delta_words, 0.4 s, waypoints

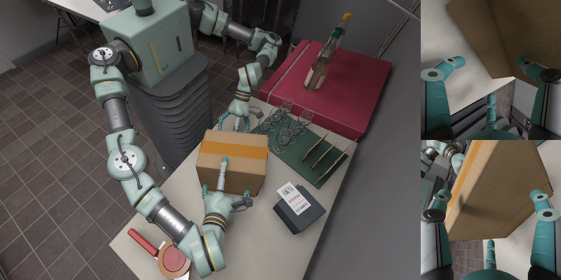R 12 593 228, 20 45 87, -1 89 -46, 142, tips 0 -82 147, 71 41 147, -71 41 147. L 51 664 462, -26 78 -56, -4 -59 -81, 101, tips 0 58 147, 51 -29 147, -51 -29 147. Base. Camera 754, -5 83 55, 100 6 0

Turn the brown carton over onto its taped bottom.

R left 2 down 1 away 2t500500500i499499500m501499500 L right 0 close 1t500500500i500500500m500500500 B500500500
